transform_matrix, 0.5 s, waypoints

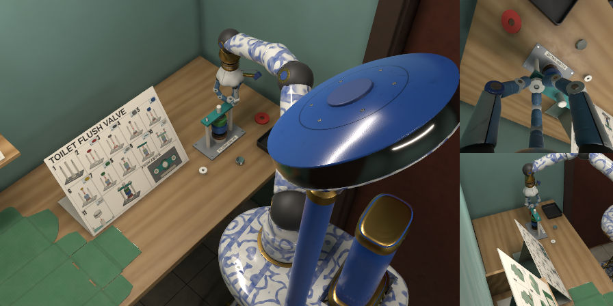R 516 -358 170, -1 -1 -100, 1 100 -1, 21, tips 0 -19 146, 17 9 146, -16 10 146. Base. Camera -244 680 1472, 37 -50 -78, -80 -59 0
matrix: -1.000 0.008 -0.007 0.516 0.008 1.000 -0.006 -0.358 0.007 -0.006 -1.000 0.170; gripper: 0.021; thumb: 0.000 -0.019 0.146; index: 0.017 0.009 0.146; middle: -0.016 0.010 0.146
base: 0.000 0.000 0.000

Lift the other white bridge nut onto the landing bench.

matrix: -0.999 -0.033 -0.008 0.516 -0.033 0.999 -0.004 -0.358 0.009 -0.004 -1.000 0.170; gripper: 0.007; thumb: 0.000 -0.005 0.139; index: -0.001 0.000 0.136; middle: 0.001 0.000 0.136
